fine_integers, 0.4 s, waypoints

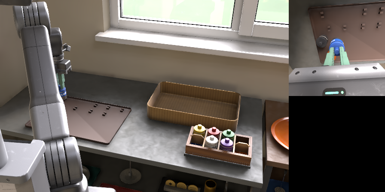R 683 221 149, 0 0 -100, -18 -98 0, 14. Base. Camera -540 -289 858, 85 9 -51, 11 -99 0
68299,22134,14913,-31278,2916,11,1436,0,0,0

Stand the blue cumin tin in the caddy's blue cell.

65726,14381,18919,-31275,2915,16,22,-3,-8,-1
